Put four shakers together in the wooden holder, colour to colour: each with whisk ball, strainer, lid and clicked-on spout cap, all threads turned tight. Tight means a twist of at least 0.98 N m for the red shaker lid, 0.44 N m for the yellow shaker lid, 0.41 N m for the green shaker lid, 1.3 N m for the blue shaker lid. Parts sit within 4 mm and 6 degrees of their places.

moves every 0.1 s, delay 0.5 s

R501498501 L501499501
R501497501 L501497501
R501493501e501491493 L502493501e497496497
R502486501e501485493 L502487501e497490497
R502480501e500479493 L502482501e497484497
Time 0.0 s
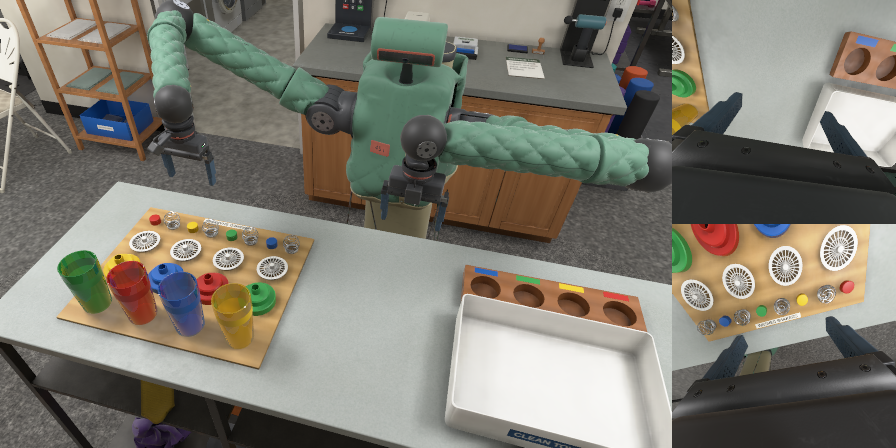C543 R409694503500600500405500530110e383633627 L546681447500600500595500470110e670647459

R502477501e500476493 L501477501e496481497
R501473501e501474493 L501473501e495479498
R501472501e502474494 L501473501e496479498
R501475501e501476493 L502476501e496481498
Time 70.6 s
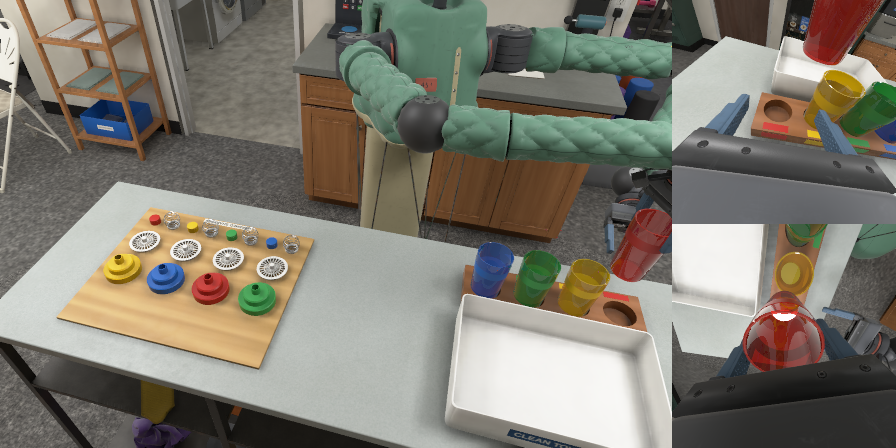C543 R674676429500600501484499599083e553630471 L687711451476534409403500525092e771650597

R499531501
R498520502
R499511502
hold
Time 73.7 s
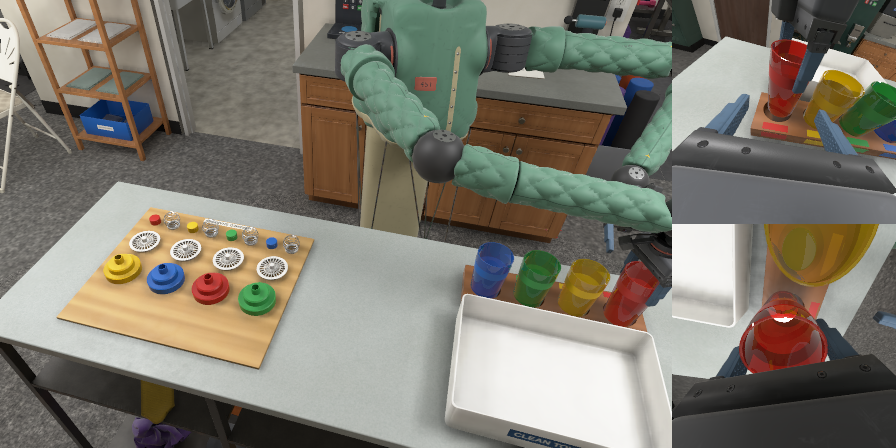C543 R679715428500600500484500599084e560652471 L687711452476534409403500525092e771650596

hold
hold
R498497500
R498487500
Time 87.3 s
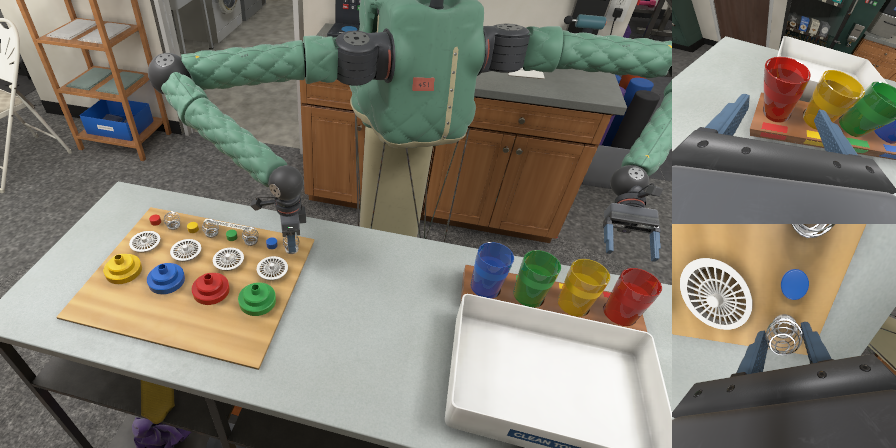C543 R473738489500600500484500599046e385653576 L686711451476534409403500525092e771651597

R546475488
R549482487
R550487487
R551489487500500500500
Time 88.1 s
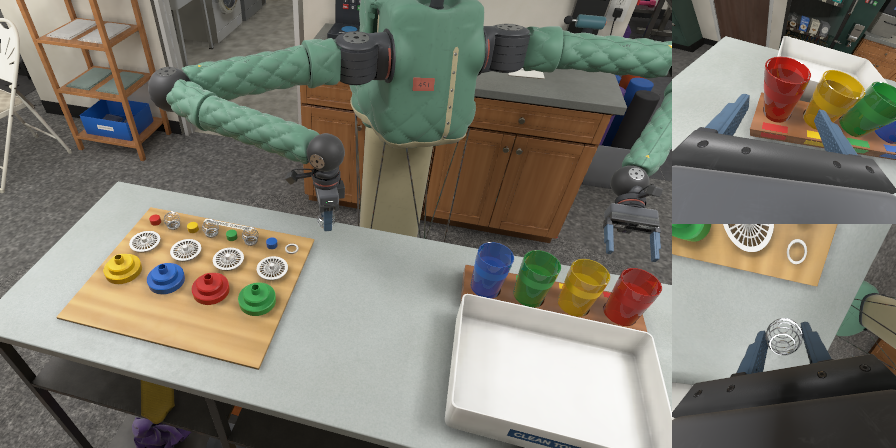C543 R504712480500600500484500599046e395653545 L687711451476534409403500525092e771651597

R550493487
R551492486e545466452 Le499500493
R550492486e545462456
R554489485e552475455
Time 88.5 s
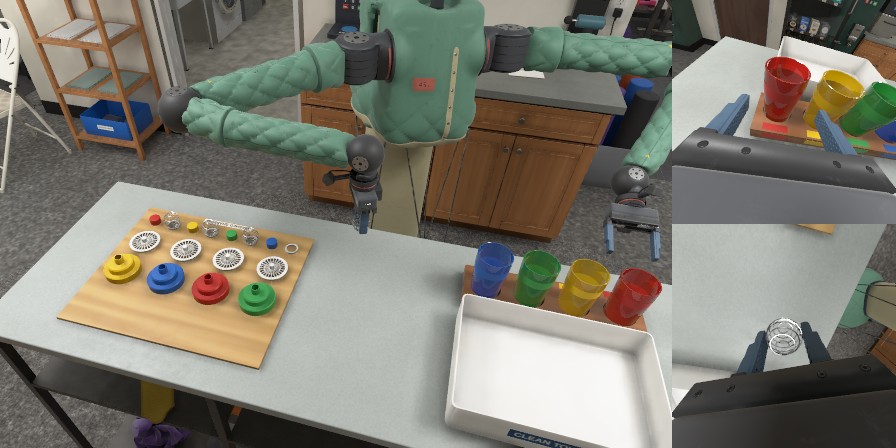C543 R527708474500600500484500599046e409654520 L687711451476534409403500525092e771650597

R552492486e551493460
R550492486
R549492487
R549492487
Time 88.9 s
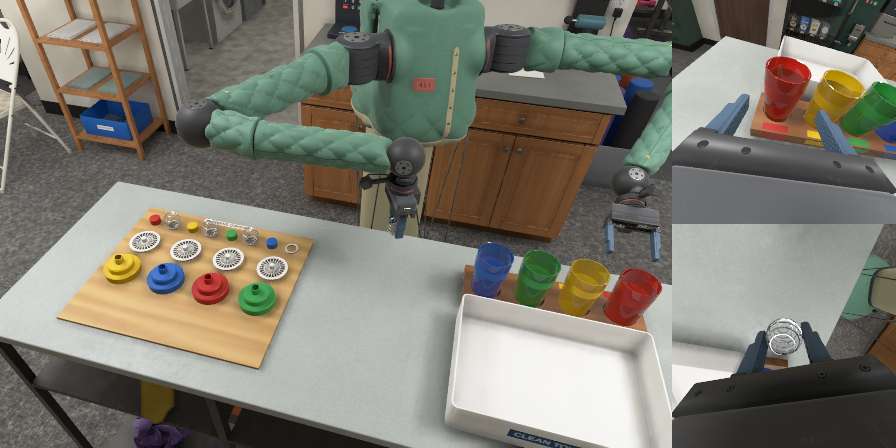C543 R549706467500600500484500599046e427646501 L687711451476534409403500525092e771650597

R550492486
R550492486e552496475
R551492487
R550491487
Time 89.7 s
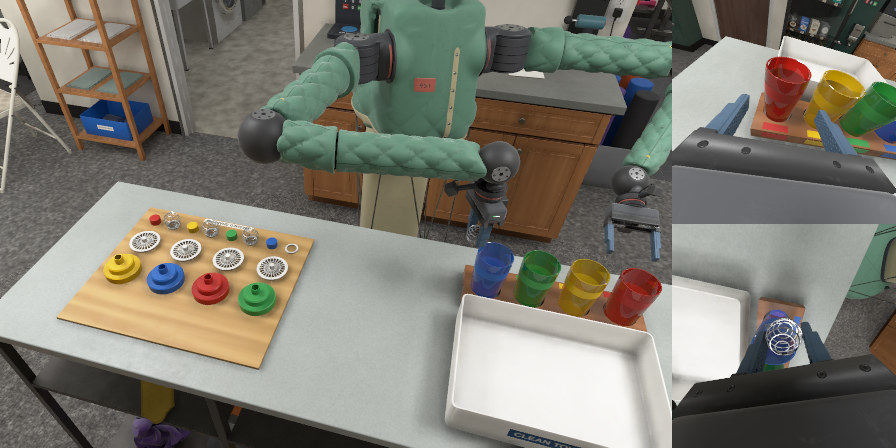C543 R595700454500600500484500599046e470641475 L687711451476534409403500525092e771650597

R549492487
R549491487
R548492487
R548492486
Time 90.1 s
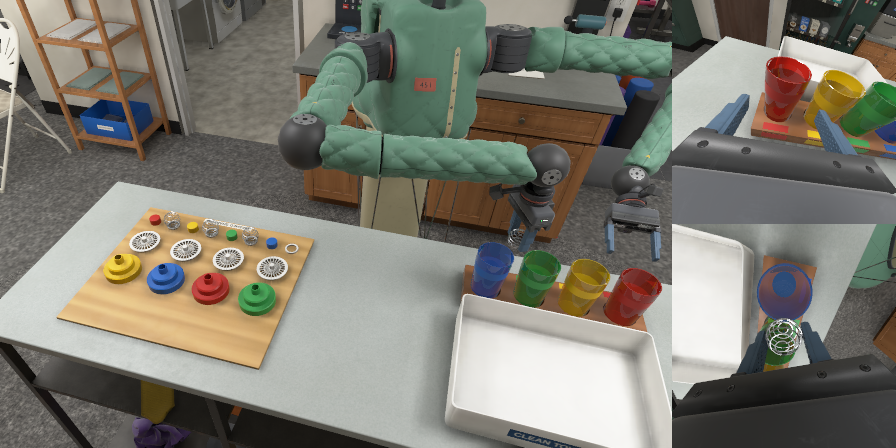C543 R617697448500600500484499599046e492640468 L687711451476534409403500525092e771650597

R549493486
R550494487
R550496487
R549501487
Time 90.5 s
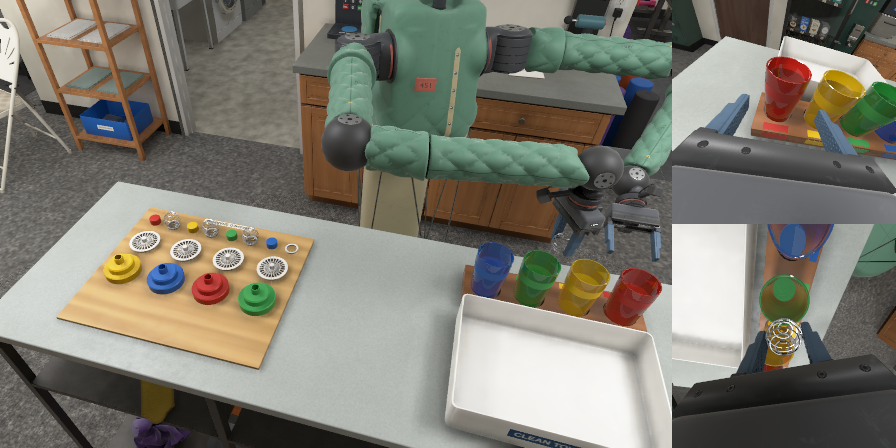C543 R639694441500600500484500599046e515638466 L687711451476534409403500525092e771650597

R547506487
R537513489
R527519492
R513518495
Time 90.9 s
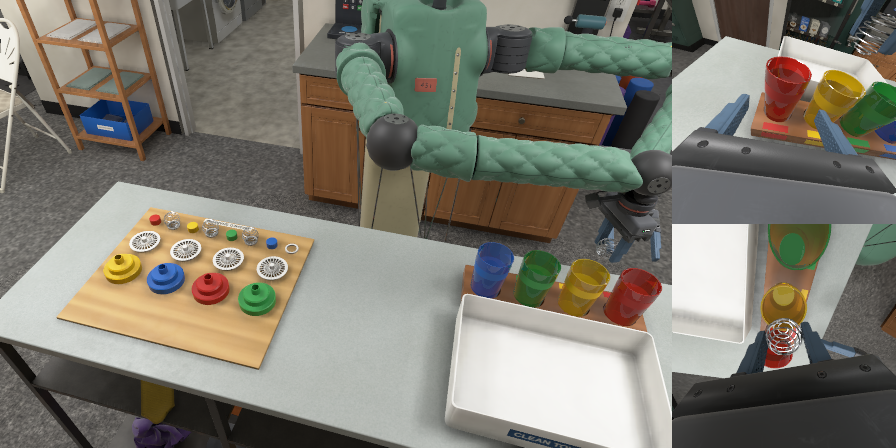C543 R662692435499600500484499599046e539638467 L687712451476534409403500525092e771650597

R503514499
R499507501
hold
R499498501
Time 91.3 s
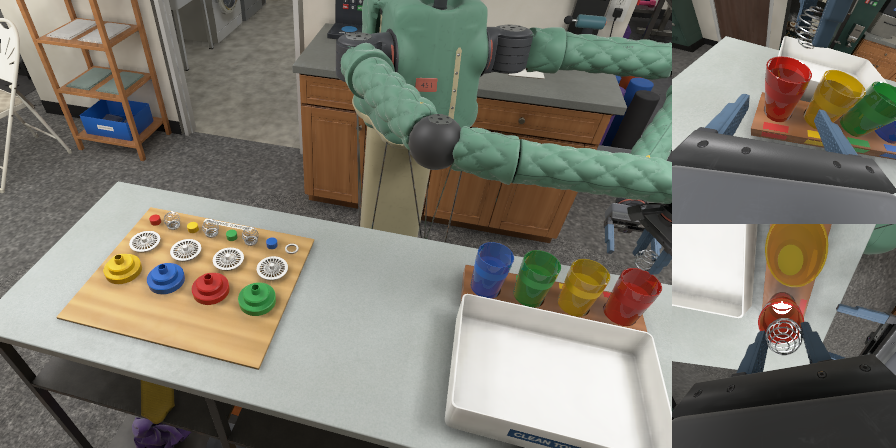C543 R680698430500600500484500599046e559641472 L687712451476534409403500525092e771650597

hold
hold
hold
R497498501
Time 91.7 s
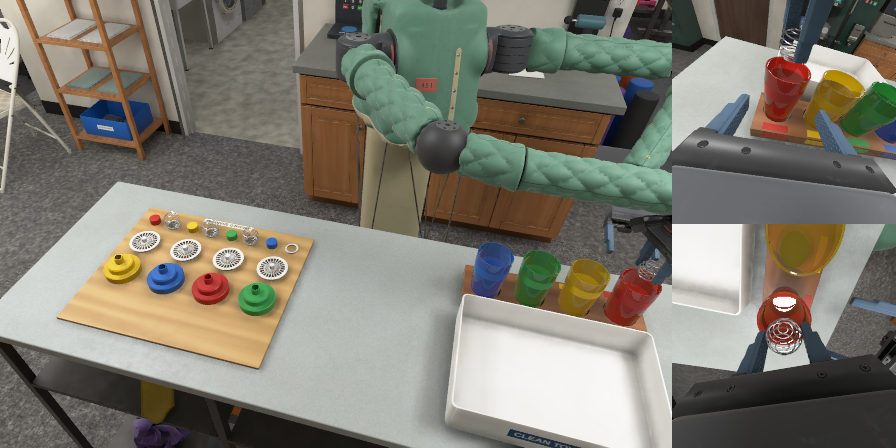C543 R681702429500600500484500599046e560644472 L687711451476534409403500525092e771650597

R496498502
hold
hold
hold
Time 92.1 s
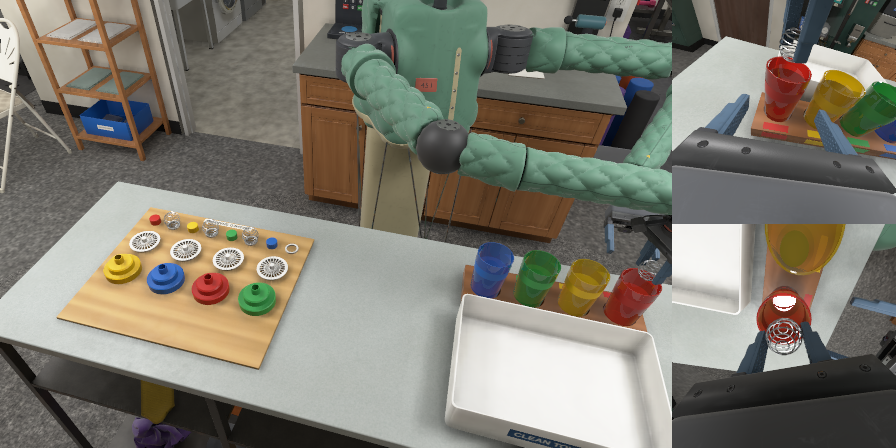C543 R681702429500600500484500599046e560644472 L687711451476534409403500525092e771650597

R498505501
R498513501
R498517501
R498518501
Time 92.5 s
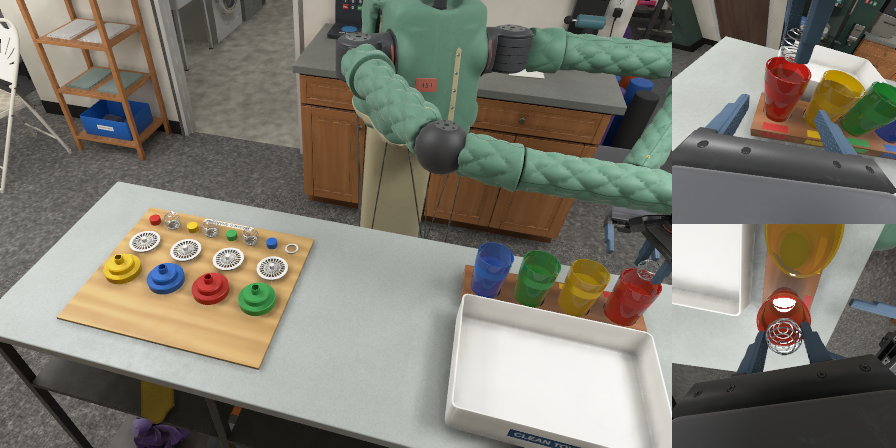C543 R680702429500600500484500599046e560644472 L687711451476534409403500525092e771650597

R498517501
R498515501
R499511501
R499508502500500500510
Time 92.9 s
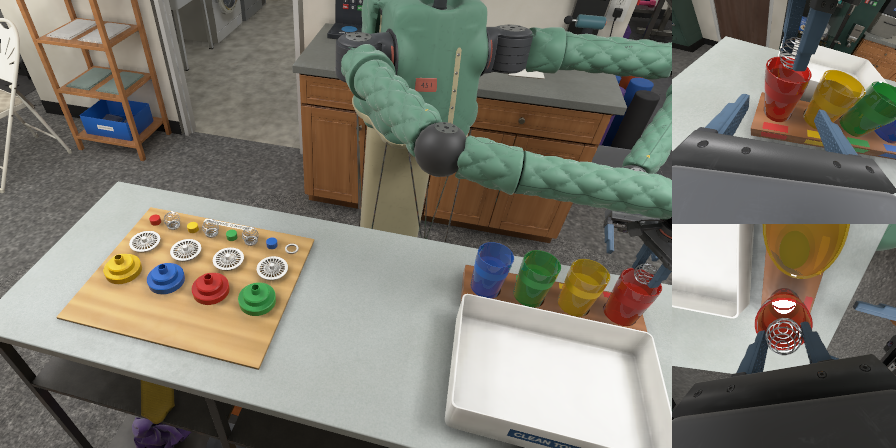C543 R680708429500600500484500599046e560647472 L687711451476534409403500525092e771650597

R498504502500500500505
hold
hold
R499498501
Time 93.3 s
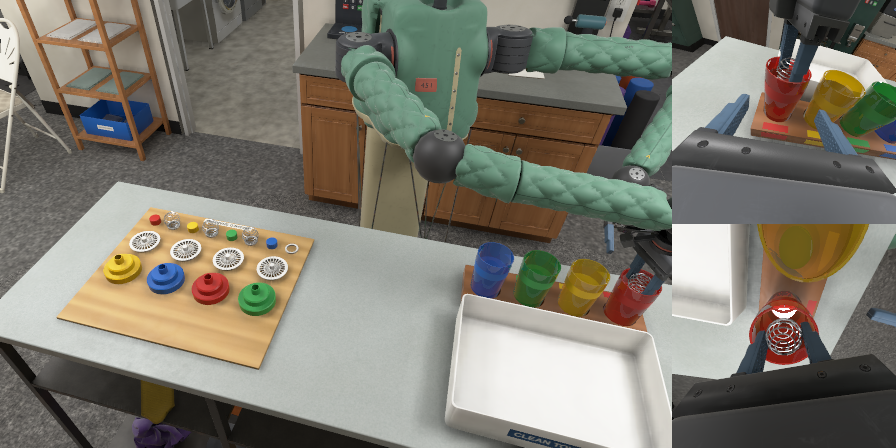C543 R680715429500600500484500599046e560650471 L687711451476534409403500525092e771650597

hold
R499497501
R499488501
R497476502
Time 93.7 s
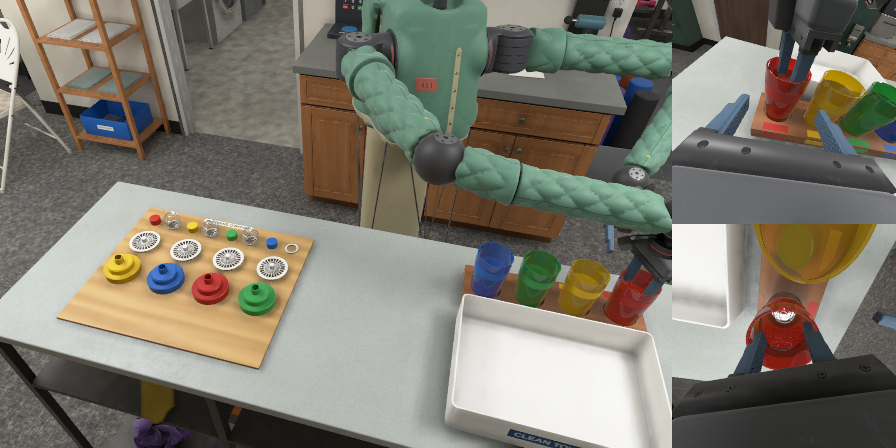C543 R680716429500600500484500599051e560651471 L687711451476534409403500525092e771650597

R492464503
R484457505500500500518
R471460509
R460468512
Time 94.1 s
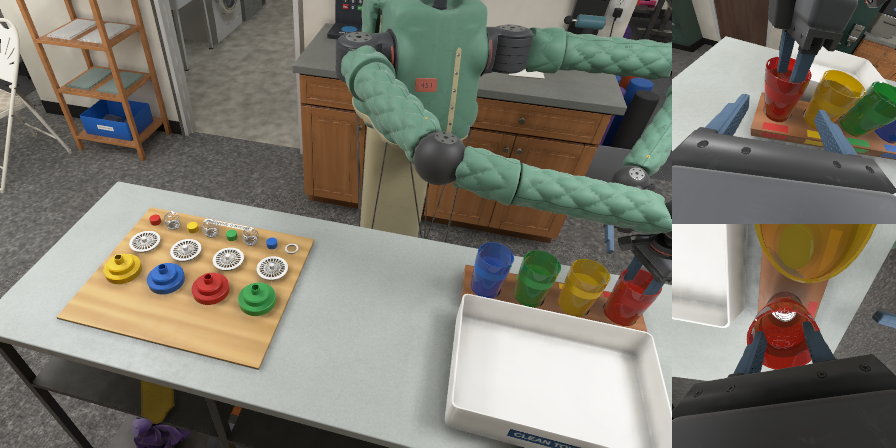C543 R680715429500600500484500599051e560650471 L687712451476534409403500525092e771650597

R452482513
R447490514
R447498515
R447503516
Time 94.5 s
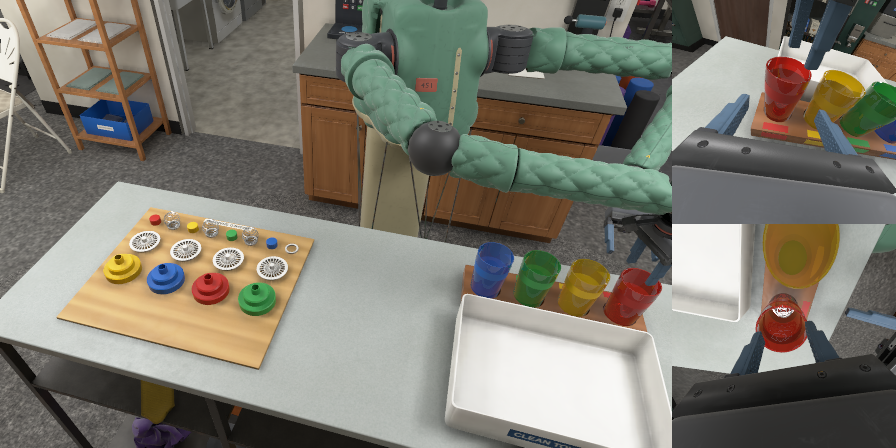C543 R674699431500600500484500599069e551641469 L687711451476534409403500525092e771650597

R448506516e456505498
R447507516e455504500
R448507516
R446509516
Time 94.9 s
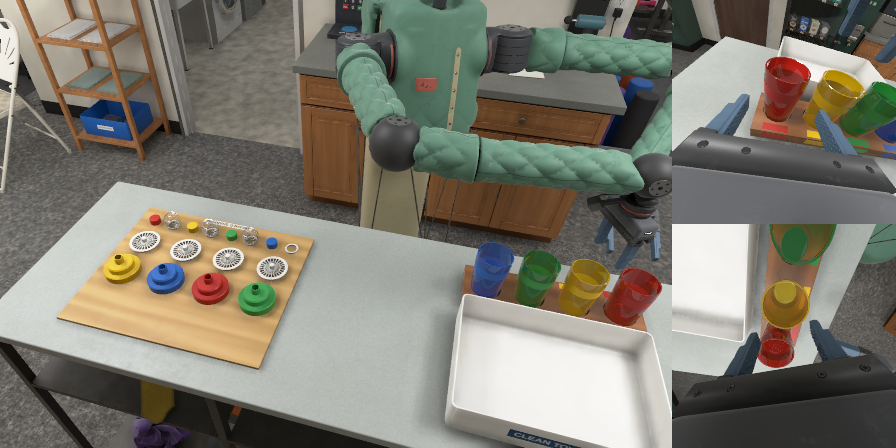C543 R652694437500600499484501599069e528638466 L687711451476534409403500525092e771650597

R446509515
R448508515
R448507515
R447507516
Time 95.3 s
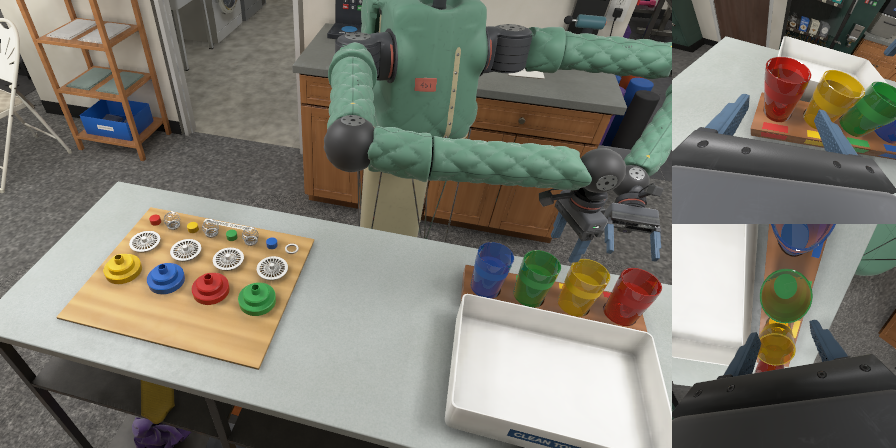C543 R630697444500600499484501599069e505639466 L687711451476534409403500525092e771650597

R448507515e456505514
R448507515e457504516
R448506515e457507518
R447507515e455507521
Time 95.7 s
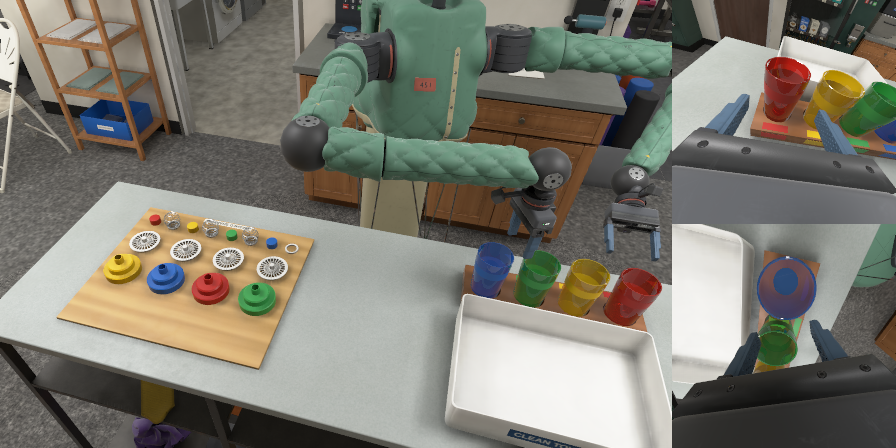C543 R607701450500600500484500599069e482642471 L687711451476534409403500525092e771650597

R447508515
R448507516
R448506516
R448507515
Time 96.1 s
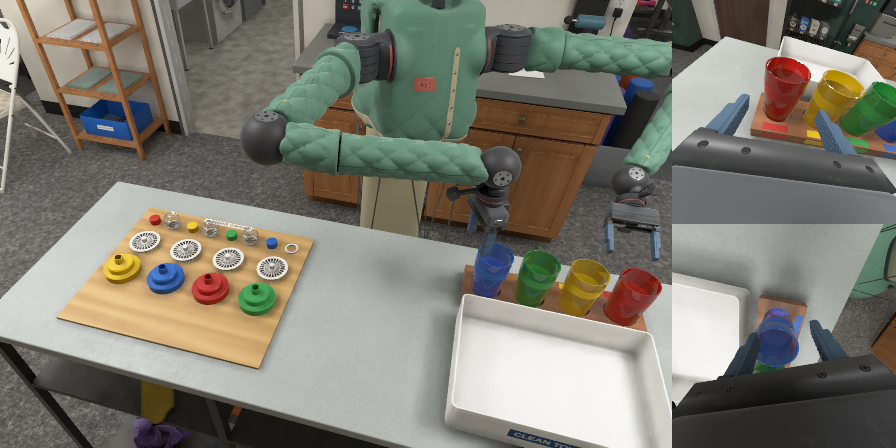C543 R585704457500600500484500599069e460643479 L687711451476534409403500525092e771650597

R447508515e459504533
R447507515
R449506515
R448507516
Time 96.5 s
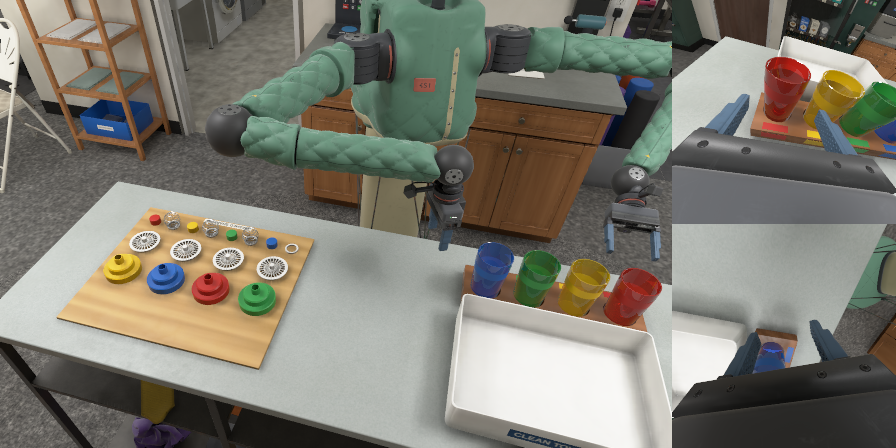C543 R562708463500600500484500599069e439646491 L687711451476534409403500525092e771650597

R447508516
R447507515e467504544
R448507515e468503546
R449507515e471503548
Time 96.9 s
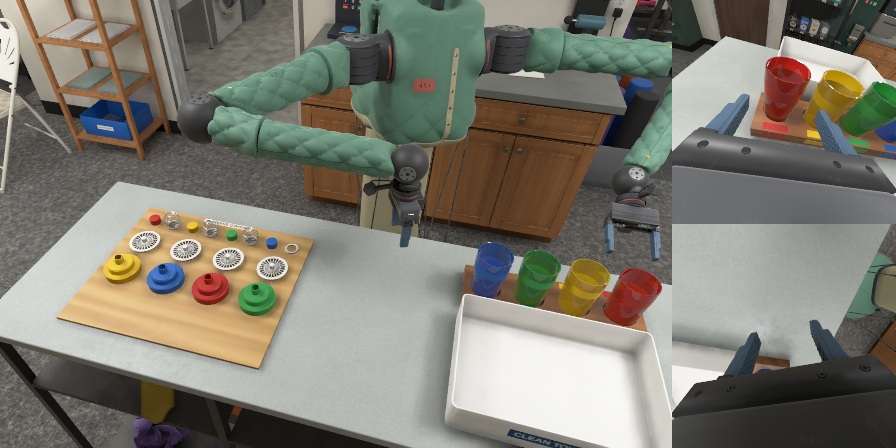C543 R540711470500600500484500599069e419648508 L687711451476534409403500525092e771651597

R449507515
R449507515
R448507515
R449507515
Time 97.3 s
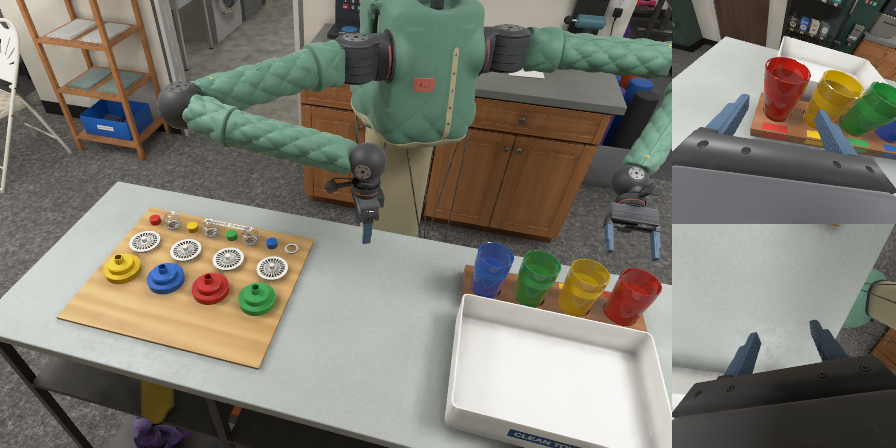C543 R516715476500600500484500599069e403650531 L687711451476534409403500525092e771650597

R448507515
R448507516
R449507516
R449507515
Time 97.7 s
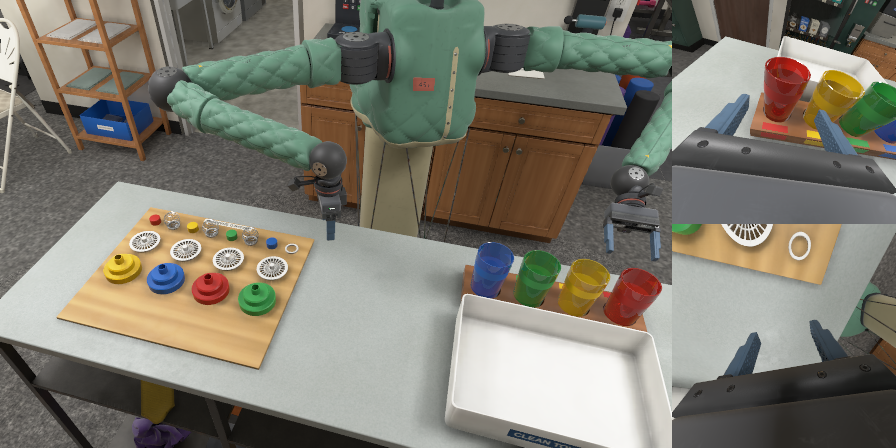C543 R494719483500600500484500599069e391652555 L687711451476534409403500525092e771650597

R450508515e495502545 Le500500495
R451508514e497503543
R458508513e499502533
R465508511
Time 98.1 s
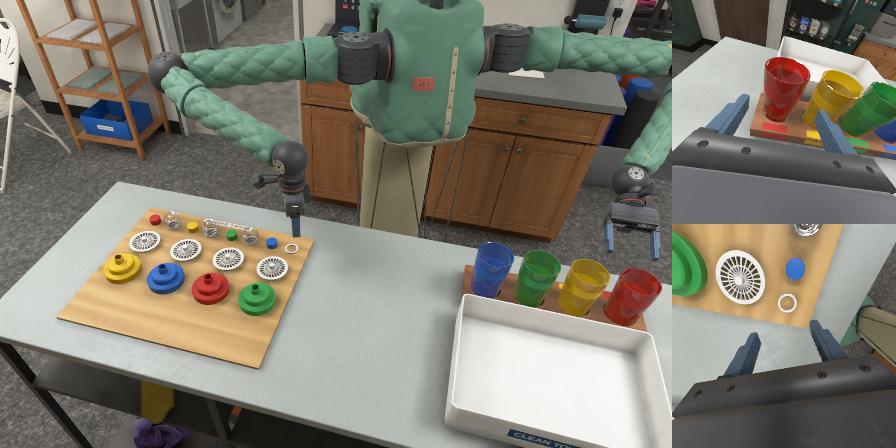C543 R471722489500600500484500599069e385652580 L686711451476534409403500525092e771650597

R476508508
R486507505
R494503502
hold
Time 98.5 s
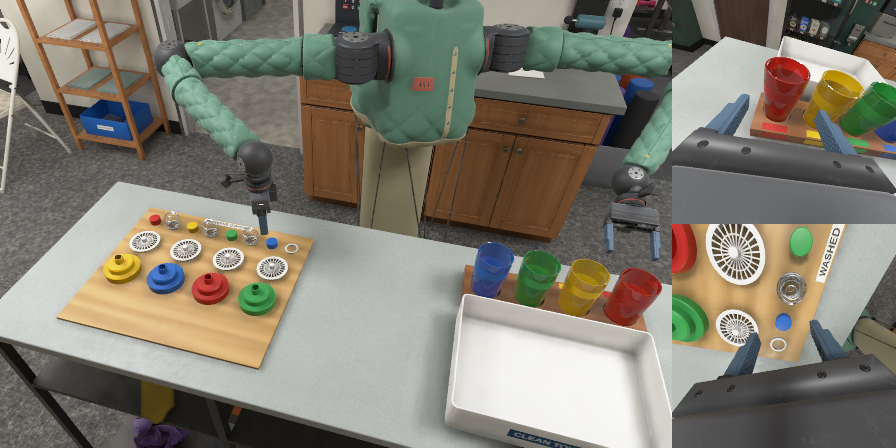C543 R450727495500600500484500599069e383653601 L686711451476534409403500525092e771650597

hold
R501498502
hold
hold
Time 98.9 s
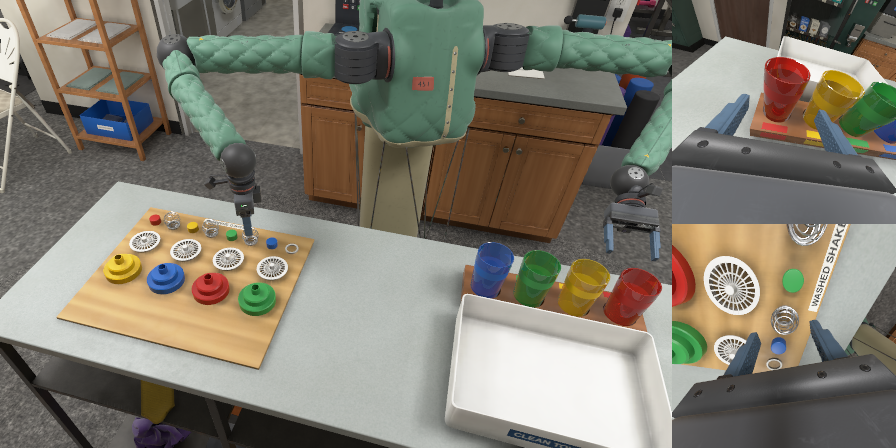C543 R443730497500600500484500599069e383652606 L686711451476534409403500525092e771650596

R502499501
R503499501
R502498501
hold
hold
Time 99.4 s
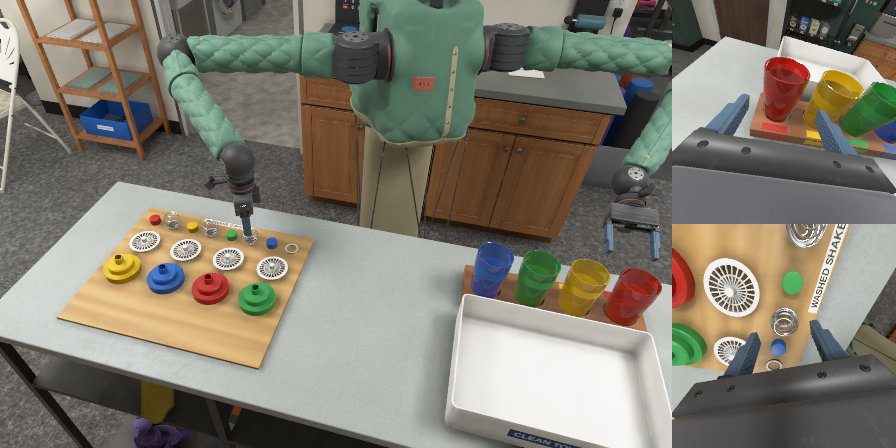C543 R443730497500600500484500599069e383652607 L686711451476534409403500525092e771650596

R501506502
R501515502
R500521501
R500523501e501502488
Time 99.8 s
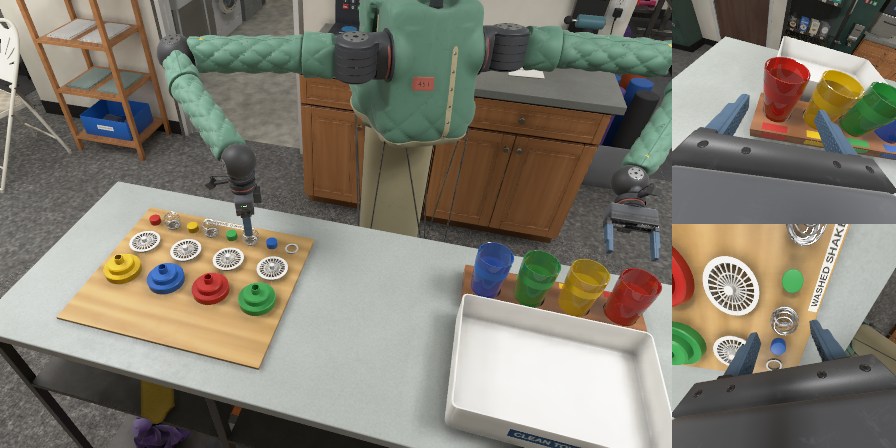C543 R443730497500600500484500599069e383652606 L686711451476534409403500525092e771650596

R501518501e500503490
R501511501
R501505502
hold
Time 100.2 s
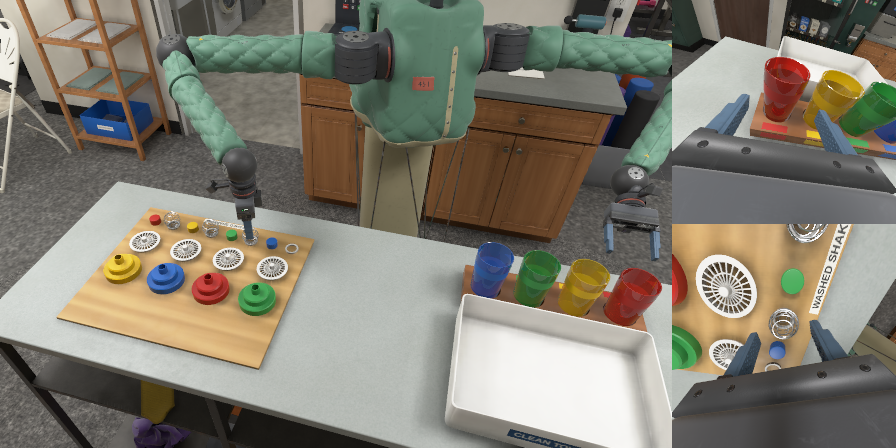C543 R443736498500600500484500599069e383651605 L686711451476534409403500525092e771650596

hold
R500498501500500500474
hold
hold
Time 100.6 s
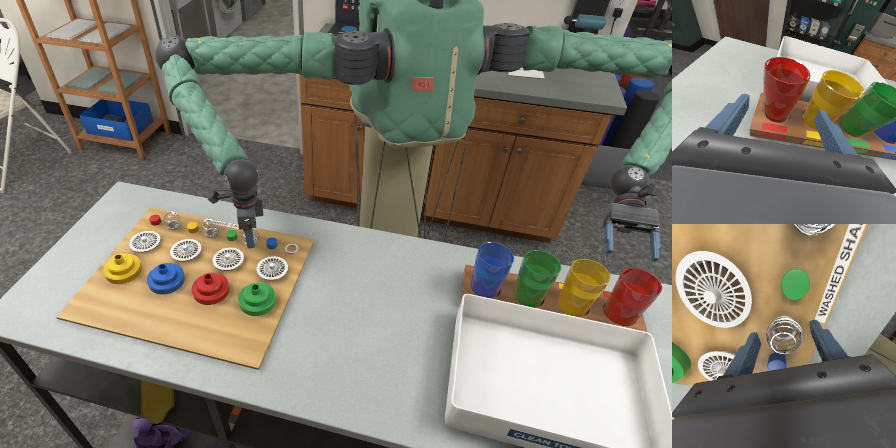C543 R443743498500600500484500599069e383652603 L686711451476534409403500525092e771650596

R501498501
R501496501
R501488501499500500495
R502477501
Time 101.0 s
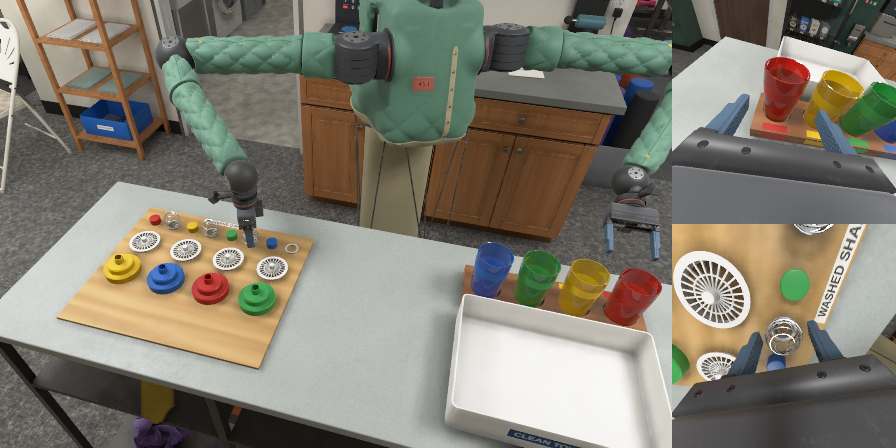C543 R443742498500600500484500599047e383652603 L686711451476534409403500525092e771650596

R506463500500500500500
R513455497e500503493
R525456494e500505480
R535461491
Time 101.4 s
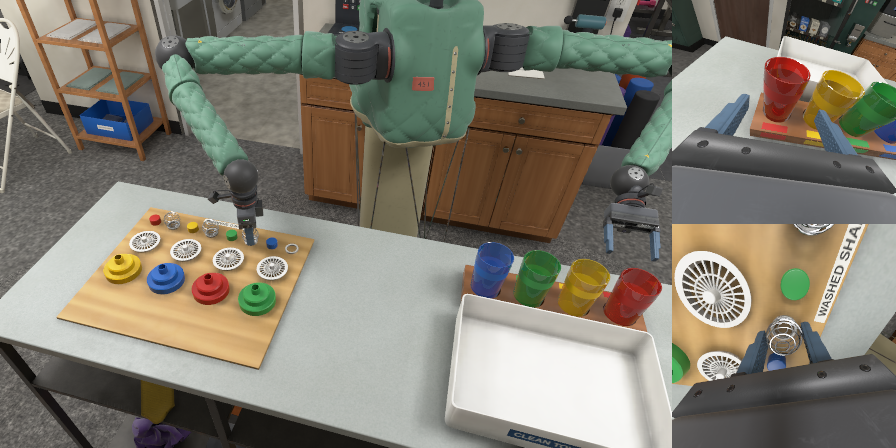C543 R443741497500600500484500599046e383652604 L686711451476534409403500525092e771650596

R542470489
R547477488
R550483487
R551487487
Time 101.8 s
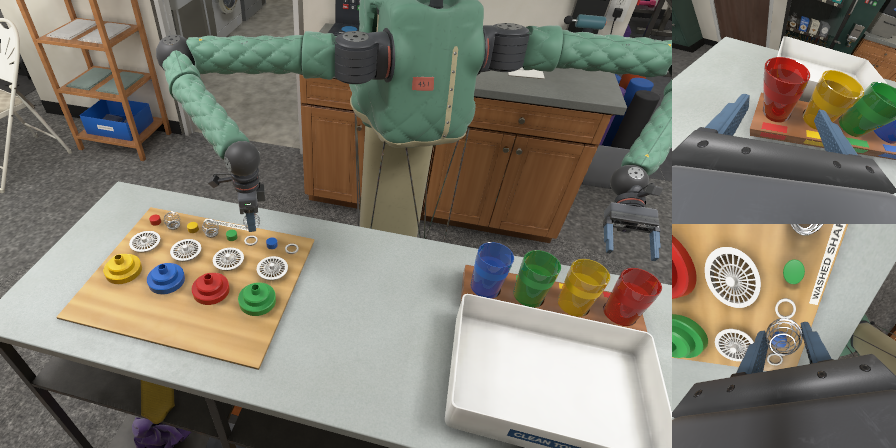C543 R449723496500600500484501599046e383653603 L686711451476534409403500525092e771650596

R551490487
R552492487
R551493487
R552493486
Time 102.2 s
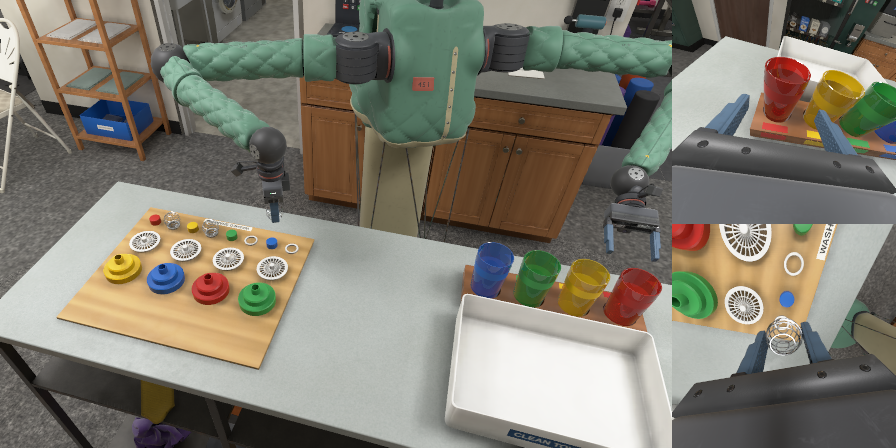C543 R469713490500600500484500599046e384652583 L686711451476534409403500525092e771650596

R552493486
R552493486
R551493487
R552492487e535486442 Le500500495
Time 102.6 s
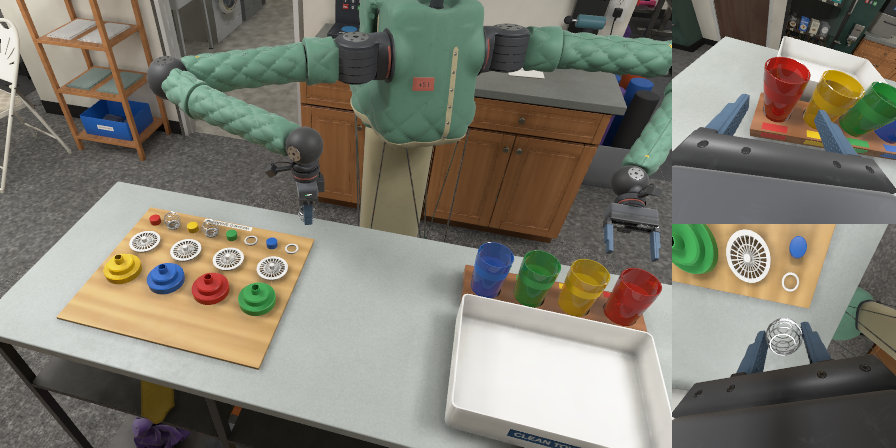C543 R491710484500600500484500599046e390651558 L686711451476534409403500525092e771650597

R550492487e538484445
R551492487e540491447
R551494487e541497450
R550493486e544494453
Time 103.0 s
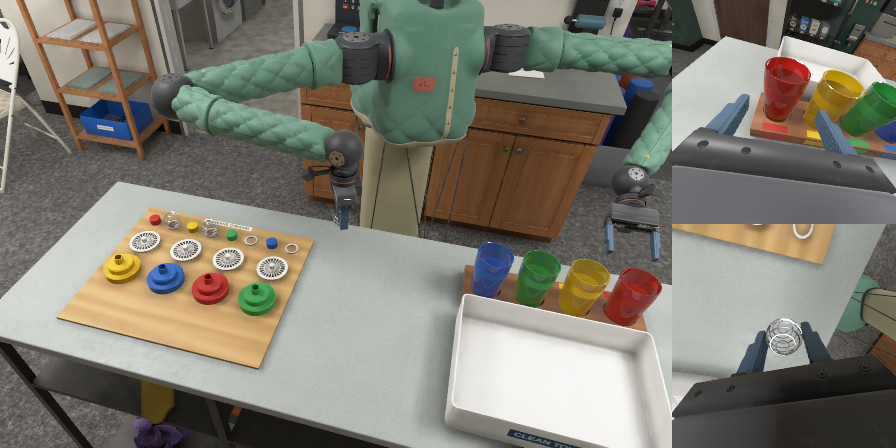C543 R515708477500600500484500599046e401652533 L687711451476534409403500525092e771650597

R550493487
R552492487
R550492487
R550493486
